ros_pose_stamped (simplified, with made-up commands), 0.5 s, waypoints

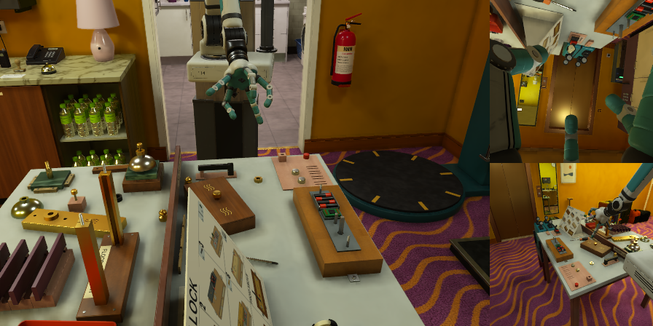R 595 167 295, 78 24 -57, 18 79 58, 89, tips 0 -52 146, 113 -37 129, 31 42 147, -31 43 147, -113 -36 129. Base. Camera 1625 266 662, -88 -9 -47, -10 99 -1
pose: {position: {x: 0.5950, y: 0.1667, z: 0.2954}, orientation: {x: 0.215, y: 0.860, z: 0.239, w: 0.396}}
gripper: {position: 0.0892}
thumb: {thumb_x: 0.0000, thumb_y: -0.0525, thumb_z: 0.1464}
index: {index_x: 0.1127, index_y: -0.0366, index_z: 0.1288}
middle: {middle_x: 0.0311, middle_y: 0.0424, middle_z: 0.1466}
ring: {ring_x: -0.0310, ring_y: 0.0425, ring_z: 0.1465}
little: {little_x: -0.1129, little_y: -0.0364, little_z: 0.1292}
base: {forward: 0.0000, left: 0.0000, turn_left: 0.000}

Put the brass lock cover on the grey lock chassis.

pose: {position: {x: 0.5956, y: 0.1663, z: 0.2952}, orientation: {x: 0.215, y: 0.860, z: 0.239, w: 0.396}}
gripper: {position: 0.0897}
thumb: {thumb_x: 0.0000, thumb_y: -0.0527, thumb_z: 0.1464}
index: {index_x: 0.1128, index_y: -0.0366, index_z: 0.1287}
middle: {middle_x: 0.0314, middle_y: 0.0427, middle_z: 0.1466}
ring: {ring_x: -0.0312, ring_y: 0.0428, ring_z: 0.1465}
little: {little_x: -0.1122, little_y: -0.0364, little_z: 0.1299}
base: {forward: 0.0598, left: -0.1003, turn_left: 0.122}
